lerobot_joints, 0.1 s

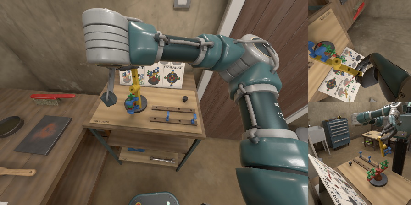R joints 101 19 -74 117 53 -101 8, 503 43 1153, 63 -51 -59, 51 84 -18, 12, tips 13 31 124, 23 58 125, 6 59 123, -10 43 56, -22 42 51. Torso joints 656. Camera 132 -8 1375, 66 -5 -75, -8 -100 0
{"j1.pos": 101.0, "j2.pos": 18.6, "j3.pos": -73.7, "j4.pos": 117.5, "j5.pos": 52.5, "j6.pos": -101.4, "j7.pos": 7.8, "grip.pos": 13, "thumb_x.pos": 13.1, "thumb_y.pos": 31.5, "thumb_z.pos": 123.7, "index_x.pos": 22.8, "index_y.pos": 58.1, "index_z.pos": 125.5, "middle_x.pos": 5.9, "middle_y.pos": 59.0, "middle_z.pos": 123.5, "ring_x.pos": -9.9, "ring_y.pos": 42.9, "ring_z.pos": 56.1, "little_x.pos": -22.0, "little_y.pos": 42.1, "little_z.pos": 50.6, "t1.pos": 655.7}

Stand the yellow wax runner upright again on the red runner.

{"j1.pos": 101.2, "j2.pos": 19.3, "j3.pos": -72.7, "j4.pos": 116.6, "j5.pos": 54.0, "j6.pos": -102.1, "j7.pos": 16.1, "grip.pos": 0, "thumb_x.pos": 17.1, "thumb_y.pos": 60.5, "thumb_z.pos": 111.7, "index_x.pos": 20.5, "index_y.pos": 39.4, "index_z.pos": 117.7, "middle_x.pos": 5.2, "middle_y.pos": 48.8, "middle_z.pos": 118.9, "ring_x.pos": -10.0, "ring_y.pos": 43.2, "ring_z.pos": 56.0, "little_x.pos": -21.7, "little_y.pos": 42.1, "little_z.pos": 50.5, "t1.pos": 656.3}
